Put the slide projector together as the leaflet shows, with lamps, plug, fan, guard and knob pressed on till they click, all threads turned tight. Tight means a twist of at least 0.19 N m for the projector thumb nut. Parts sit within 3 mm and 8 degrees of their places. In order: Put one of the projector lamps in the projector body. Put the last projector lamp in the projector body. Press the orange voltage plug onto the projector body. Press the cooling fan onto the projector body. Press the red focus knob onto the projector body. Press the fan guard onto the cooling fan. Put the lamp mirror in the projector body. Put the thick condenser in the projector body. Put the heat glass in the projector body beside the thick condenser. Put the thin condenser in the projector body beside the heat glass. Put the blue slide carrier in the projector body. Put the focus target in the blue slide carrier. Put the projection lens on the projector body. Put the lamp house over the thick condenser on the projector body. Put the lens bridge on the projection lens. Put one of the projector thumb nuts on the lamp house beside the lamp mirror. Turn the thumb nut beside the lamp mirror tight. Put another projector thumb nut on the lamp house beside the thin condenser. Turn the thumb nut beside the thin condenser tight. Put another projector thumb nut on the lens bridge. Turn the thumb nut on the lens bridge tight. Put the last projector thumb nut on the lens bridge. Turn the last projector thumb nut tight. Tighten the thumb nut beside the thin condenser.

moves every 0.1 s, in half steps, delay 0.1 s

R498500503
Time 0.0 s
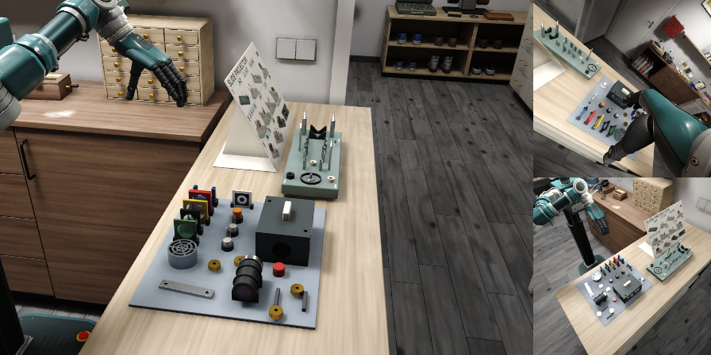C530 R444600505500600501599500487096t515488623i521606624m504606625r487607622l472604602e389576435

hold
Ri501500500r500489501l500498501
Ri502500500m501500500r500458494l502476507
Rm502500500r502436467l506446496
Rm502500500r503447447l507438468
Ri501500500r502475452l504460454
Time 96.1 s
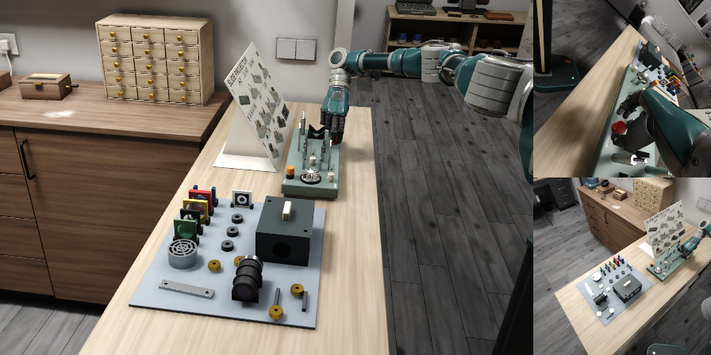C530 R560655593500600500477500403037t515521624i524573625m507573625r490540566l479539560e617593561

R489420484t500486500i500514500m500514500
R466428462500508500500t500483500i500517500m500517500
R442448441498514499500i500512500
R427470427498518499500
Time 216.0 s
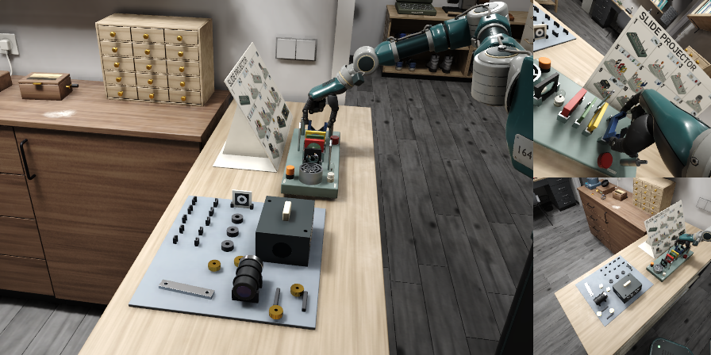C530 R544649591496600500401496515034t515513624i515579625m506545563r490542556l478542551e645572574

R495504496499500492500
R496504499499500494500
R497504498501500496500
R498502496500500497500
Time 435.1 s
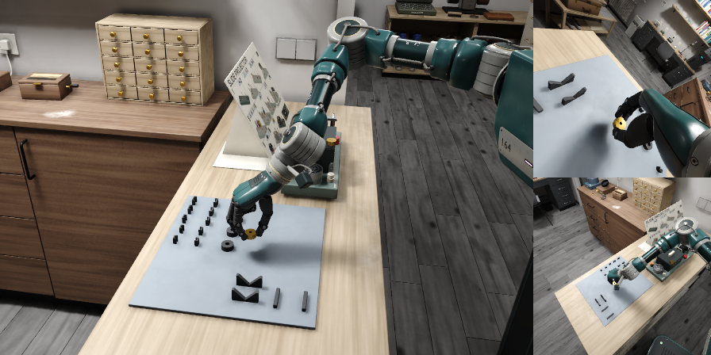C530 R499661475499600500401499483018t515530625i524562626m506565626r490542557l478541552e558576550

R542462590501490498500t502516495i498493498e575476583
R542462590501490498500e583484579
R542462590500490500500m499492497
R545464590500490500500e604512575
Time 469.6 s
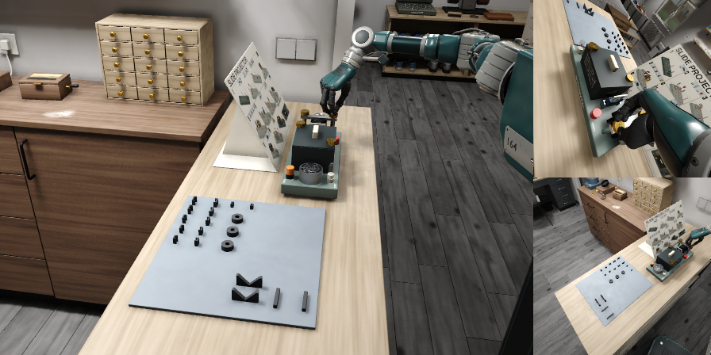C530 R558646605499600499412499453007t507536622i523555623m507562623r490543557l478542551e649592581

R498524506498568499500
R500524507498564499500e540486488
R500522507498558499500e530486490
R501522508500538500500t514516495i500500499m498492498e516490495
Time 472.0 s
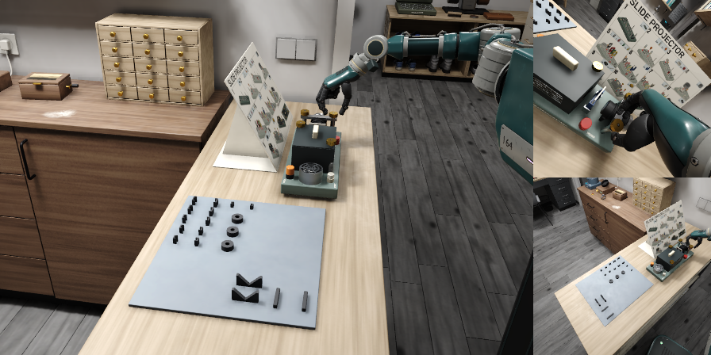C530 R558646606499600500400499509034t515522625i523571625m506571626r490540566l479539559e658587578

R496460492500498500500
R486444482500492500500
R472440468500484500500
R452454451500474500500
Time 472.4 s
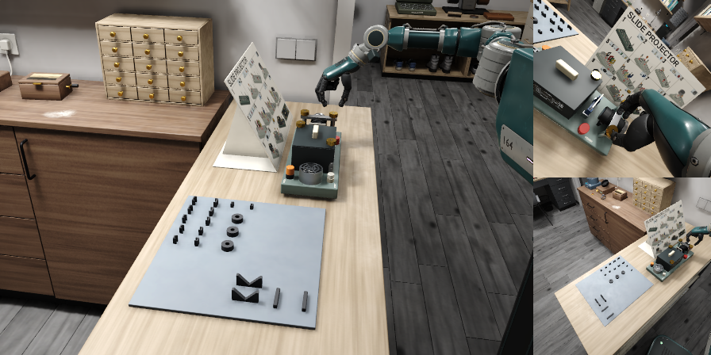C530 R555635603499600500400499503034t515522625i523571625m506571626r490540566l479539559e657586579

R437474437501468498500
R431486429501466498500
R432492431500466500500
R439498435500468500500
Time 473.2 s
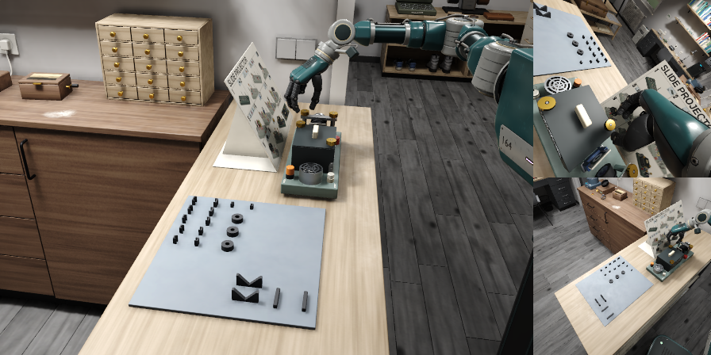C530 R531637581500600499407500463034t515522625i523571625m506571626r490540566l479539559e634584584

R501518496
R504510498
R502504497
hold
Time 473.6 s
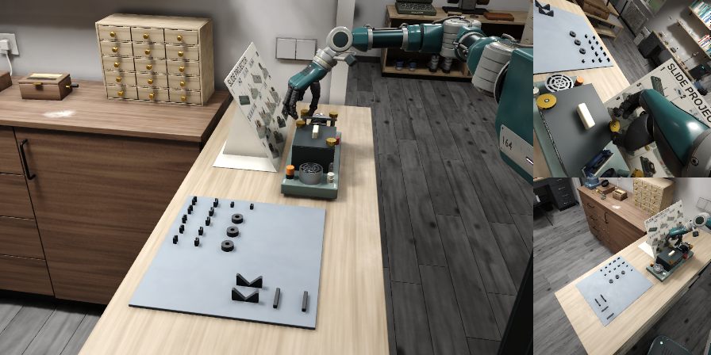C530 R532639581500600499407499463034t515522625i523571625m506571626r490540566l479539559e634584584

hold
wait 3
R506498499
hold
hold
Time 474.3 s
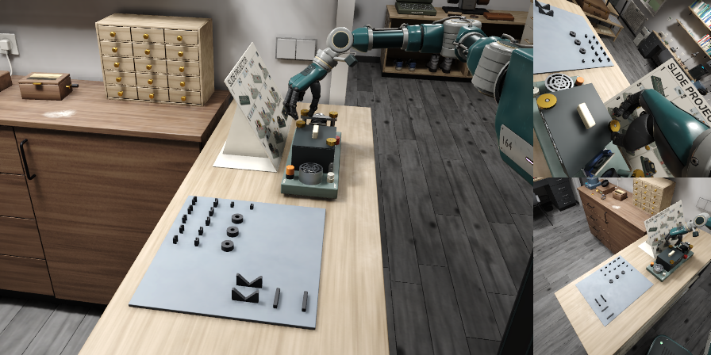C530 R532639581500600499407499463034t515522625i523571625m506571626r490540566l479539559e635584584

hold
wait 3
R501512498
R500524500
R500522500
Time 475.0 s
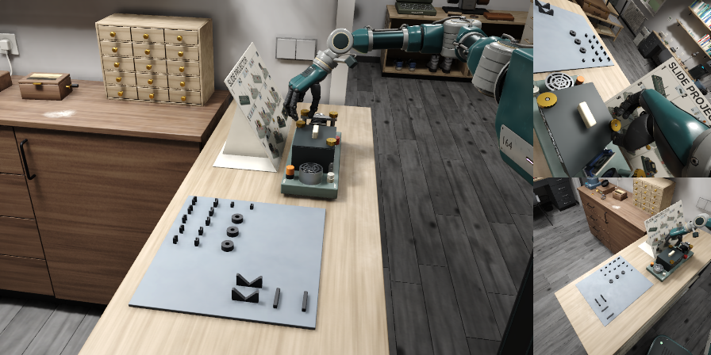C530 R532641581500600499407499463034t515522625i523571625m506571626r490540566l479539559e634584584

R501512498
R501506498
hold
R502500497
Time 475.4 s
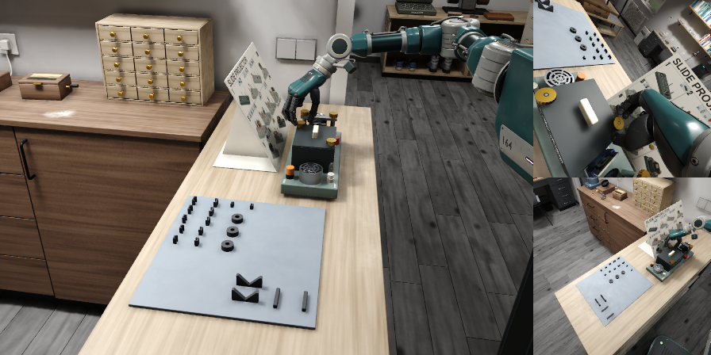C530 R532644581500600499407499463034t515522625i523571625m506571626r490540566l479539559e634584584

hold
hold
R501498498
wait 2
Rt500503500i500497500m500497500
Rt500506500i500495500m500494500
Ri500495500
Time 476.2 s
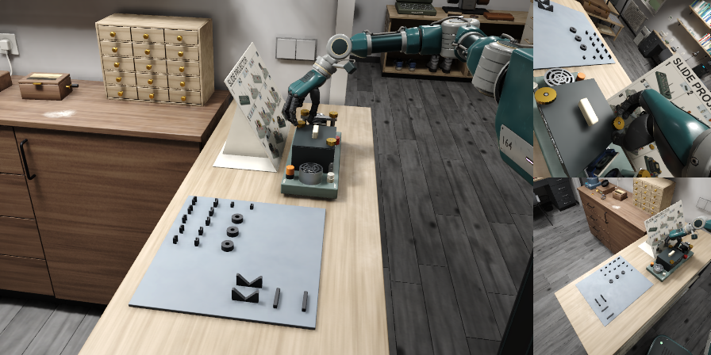C530 R532644581500600499407499463029t515525625i523569626m506568626r490540566l479539559e634584584

Rt500506500i500495500m500494500
Rt500505500i500495500m500499500
Rt500505500i500494500
Rt500505500i500499500m500500499
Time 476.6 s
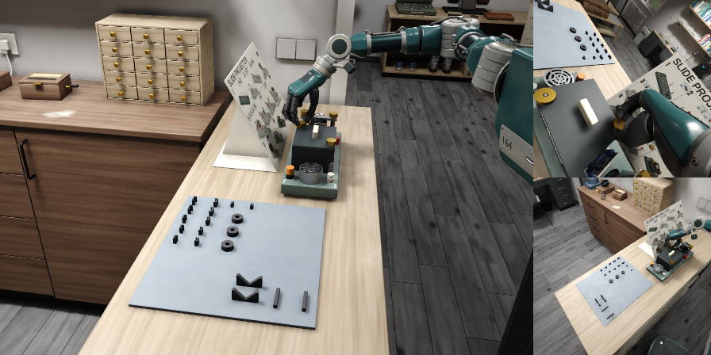C530 R532644581499600499407499463019t515531625i524564626m506566626r490540566l479539559e634584584

Rt500506498i500497499m500494498r500500499
Rt500507497i499496498r500500498l500501499
Rt500508497i499493498m500493498r500500497l500501498
hold
Ri500496500
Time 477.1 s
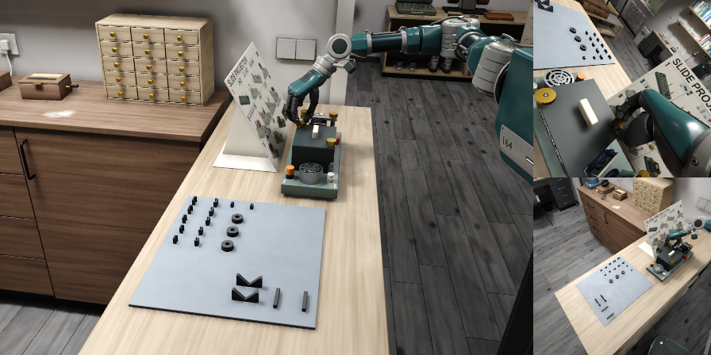C530 R531643581499600499407499463011t515536623i523560625m506563625r490540564l478540558e634584584

Rt501505499r500501499l501500499
Rt501505499i500498499m500494498r500501498
R500508500t501506499i499497499l500500498
R496514499t501507498m500493498
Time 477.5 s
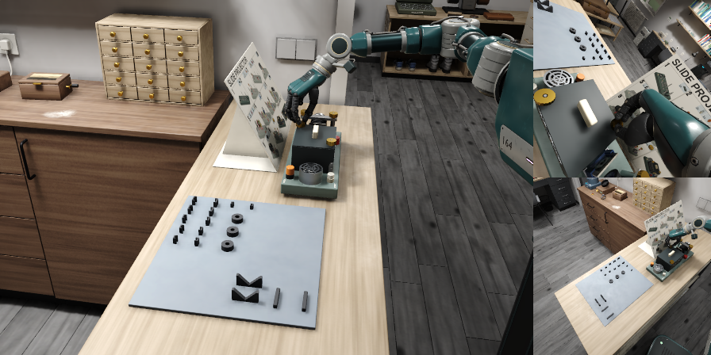C530 R531643581499600499407499463009t515537623i523559625m506563625r490541562l479540556e633584584

R497518500t501508498i499496499r500500499
R497524500501502498500t501510497m500493497r500500499
R497524500501512498500m499492497r500500498l501501499
R497524500501526498500t501512496i499495498
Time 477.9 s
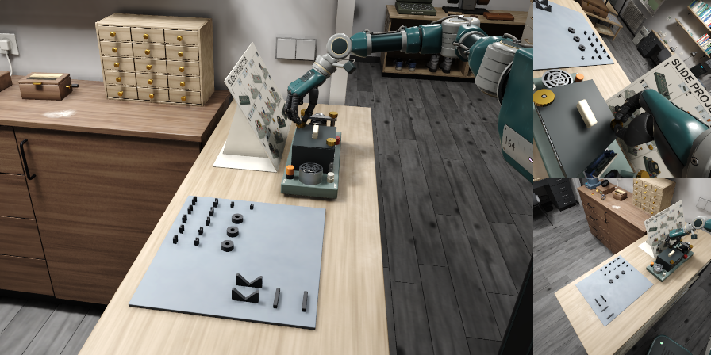C530 R531643581499600500406499466009t515537623i523558625m507562625r490541561l478540555e633583584

R499524502500542497500t502513495m499491496r500501499
R499524502498554499500
R500524500498560499500t503516494i499494498m500491496r500501499l500500499e514496498
R500524500498562499500e504504498
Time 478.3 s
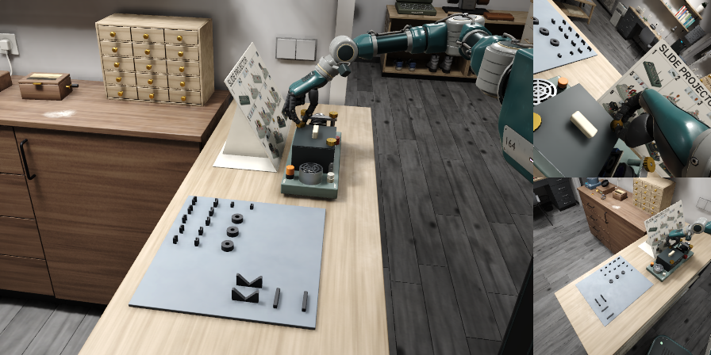C530 R531643581499600500400499507008t509536622i524556624m506562625r490542560l479541554e636582584

R500524500500564497500t507518494m500490496r499500498
R502524501500564497500t508519494i498495498l500500499
R502524501500566497500t509519493m499489495
R502524501497566498500t511520493i498494498r500501499l500501499
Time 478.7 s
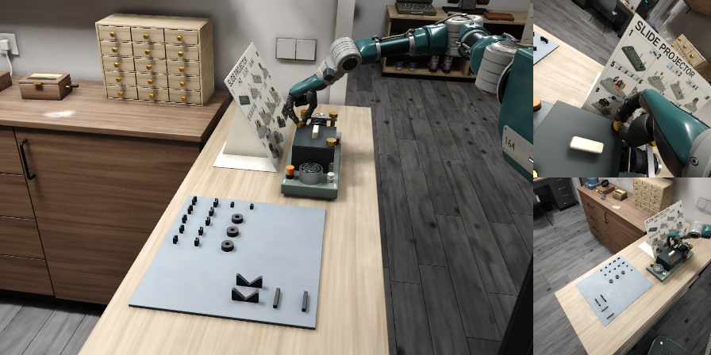C530 R530643581499600500411499546006t505537622i523556624m507561625r490542558l478541553e633582584

R503524502497564498500t512521492i498493497m499488495r500501499
R504524501498558496500
R506522499501538496500t514523491r500500499l500500499
R507522498t515523491i499493497m498488495
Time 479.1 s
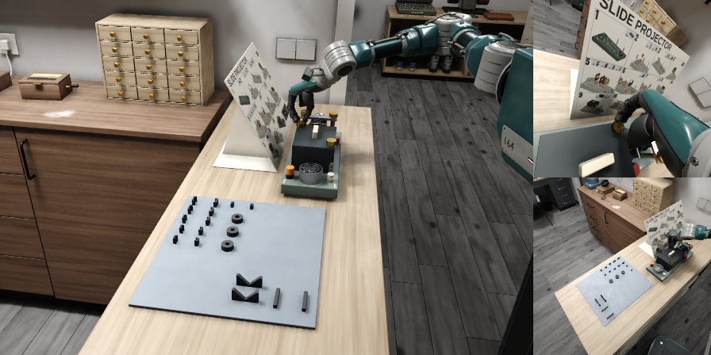C530 R530643581498600500434499575004t501538621i523554623m507560624r490542557l478542552e626582585

hold
hold
R507510498t515519493i498496498m500490496
R507502498t513506499i500504501m500498499r500500502l501500501
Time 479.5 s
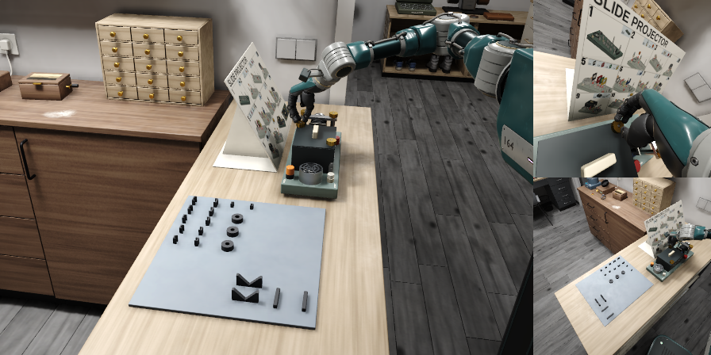C530 R530643581499600500435499576003t502539621i524554623m506560624r490542557l478541552e626582585

R507500498t511490503i501513502m500508501r500498507l501498506
Rt510484503i500516502m500511501r500499505l501498504
Rt511481503i500517502m500512502l500499503
Rt508482502i499508501m500506501r500500502l500500502
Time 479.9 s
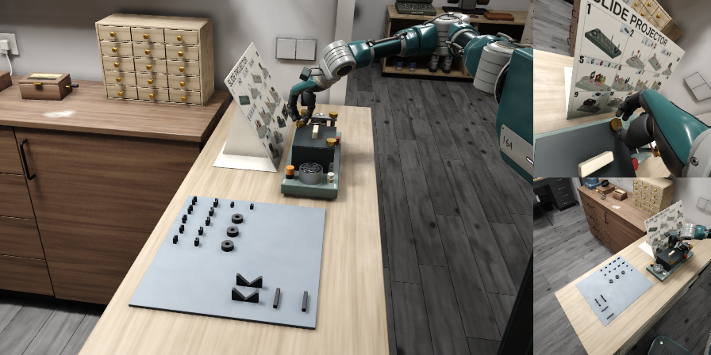C530 R531643582500600500436500577028t513527624i524570625m506570625r490541562l478539556e627582585

Rt504492501i500502500
Rt500500501i500499500r500500502
R504496498t498500500i500501500m500503500r500500502l500500502
R507480498t498495500i500508500m500508500r500500502
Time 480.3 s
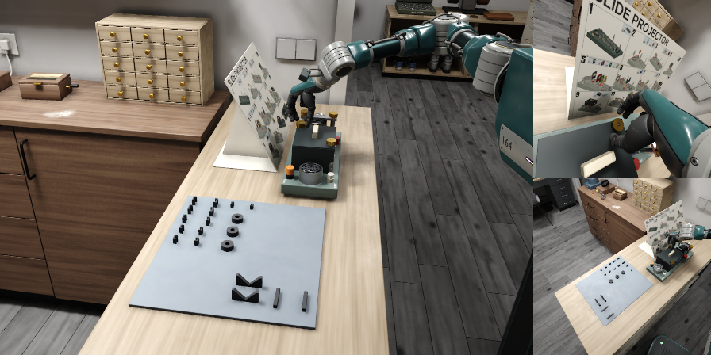C530 R531643581500600500436500577038t516520625i524573625m506573625r490541565l478539559e627582585

R510460497499496502500t499489500i500512501m500512500
R526444495500490500500i500510500l501500501e540510498
R547436491500484500500t500494500
R568434487500476500500
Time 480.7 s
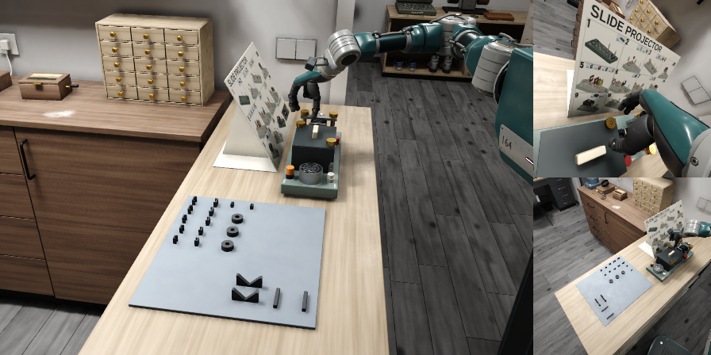C530 R536633581500600500431500572059t515510625i524584625m506584625r490541566l479539560e634583584

R580438481500470500500
R580440471500466500500
R573440457500464500500e575522477
R559442442500464500500
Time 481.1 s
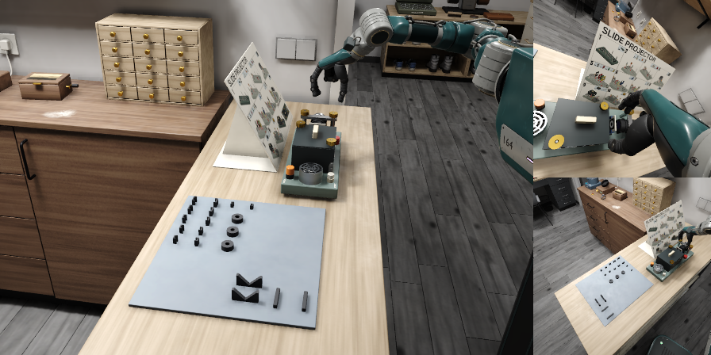C530 R554618573499600500414499551060t515509625i524584625m506584625r490541566l479539560e653587580

R546444430500464500500
R533452424500466500500
R523464427500472500500e500508497
R515490444500480497500
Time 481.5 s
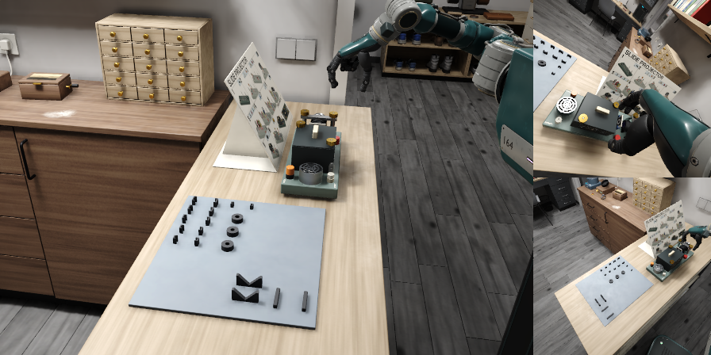C530 R561609559499600501405499530060t515509625i524584625m506584625r490541566l479539560e658589578

R508514463498486499500
R503524482
R502518494
R501510496
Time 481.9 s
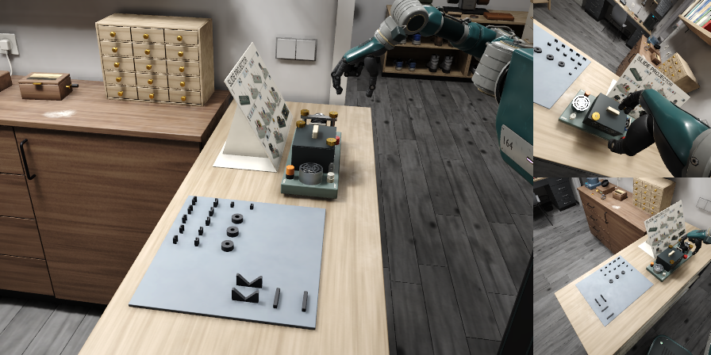C530 R562613556499600500403499526060t515509625i524584625m506584625r490541566l479539560e659590577

R500504497
hold
hold
hold
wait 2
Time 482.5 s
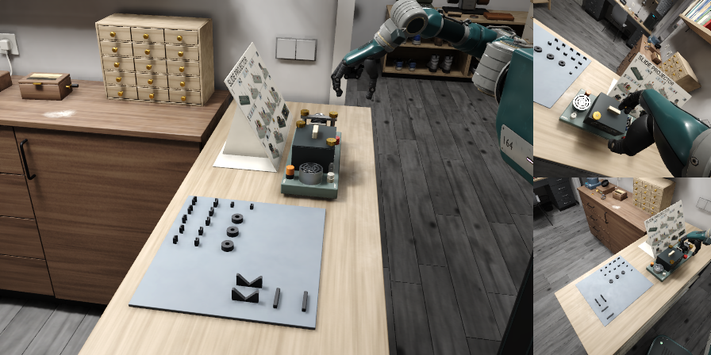C530 R561614556499600500404499526060t515509625i524584625m506584625r490541566l479539560e660590577

R498500496
hold
hold
hold
hold
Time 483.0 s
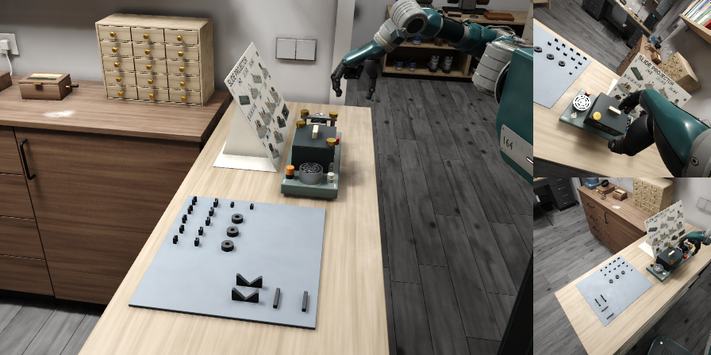C530 R561614556499600500404499526060t515509625i524584625m506584625r490541566l479539560e659589577

hold
hold
hold
hold
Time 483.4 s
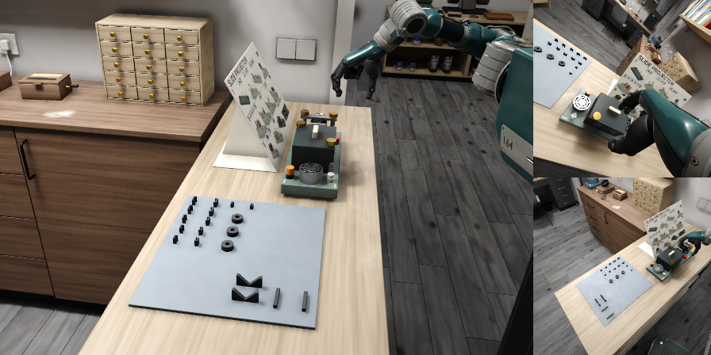C530 R561614556499600500404499526060t515509625i524584625m506584625r490541566l479539560e659589577

hold
hold
hold
hold
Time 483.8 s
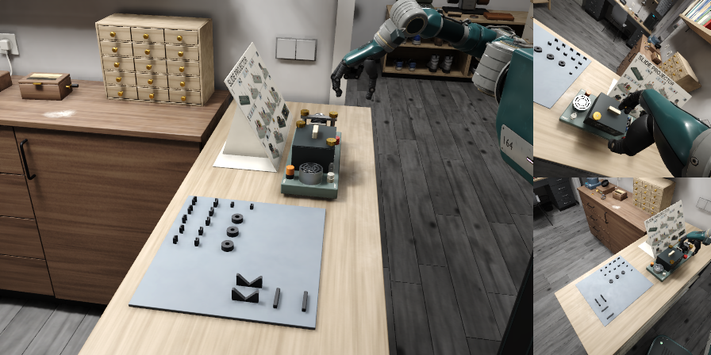C530 R561614556499600500404499526060t515509625i524584625m506584625r490541566l479539560e659589577

done
